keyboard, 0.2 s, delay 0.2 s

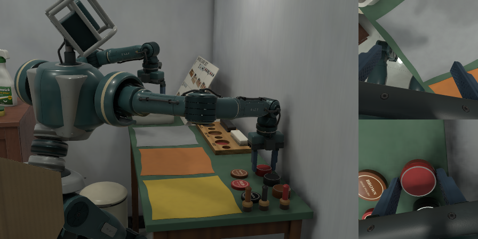R 293 558 1296, 0 100 0, 98 0 18, 56. L -116 429 1710, 0 100 0, 82 0 -57, 110. Base. Camera 584, 0 29 96, 100 -1 0

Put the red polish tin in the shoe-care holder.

R> r5 x8
